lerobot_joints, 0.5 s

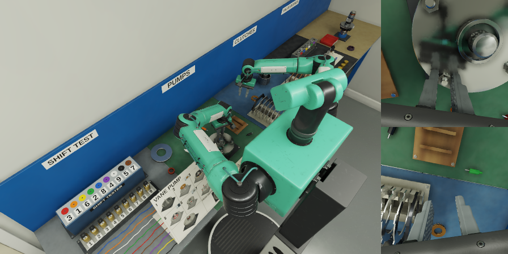R joints 73 67 -86 99 -99 79 -81, 558 -437 200, 0 0 -100, 92 40 0, 32. L joints 79 -14 -118 66 -90 63 -115, 511 -190 74, 0 1 -100, 29 96 1, 18. Torso joints 837. Base. Camera -68 572 1273, 47 -42 -77, -69 -73 -2
{"right_j1.pos": 72.6, "right_j2.pos": 67.3, "right_j3.pos": -86.3, "right_j4.pos": 98.7, "right_j5.pos": -98.6, "right_j6.pos": 78.6, "right_j7.pos": -81.5, "right_grip.pos": 29, "left_j1.pos": 78.8, "left_j2.pos": -14.2, "left_j3.pos": -117.8, "left_j4.pos": 65.6, "left_j5.pos": -90.2, "left_j6.pos": 63.3, "left_j7.pos": -114.5, "left_grip.pos": 16, "t1.pos": 836.6, "forward.pos": 0.0, "left.pos": 0.0, "turn_left.pos": 0.0}

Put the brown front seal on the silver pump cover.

{"right_j1.pos": 72.5, "right_j2.pos": 67.3, "right_j3.pos": -86.3, "right_j4.pos": 98.8, "right_j5.pos": -98.7, "right_j6.pos": 78.6, "right_j7.pos": -81.4, "right_grip.pos": 29, "left_j1.pos": 79.9, "left_j2.pos": -13.9, "left_j3.pos": -117.2, "left_j4.pos": 66.8, "left_j5.pos": -89.9, "left_j6.pos": 63.9, "left_j7.pos": -114.5, "left_grip.pos": 29, "t1.pos": 836.7, "forward.pos": 0.1, "left.pos": -0.2, "turn_left.pos": 0.0}
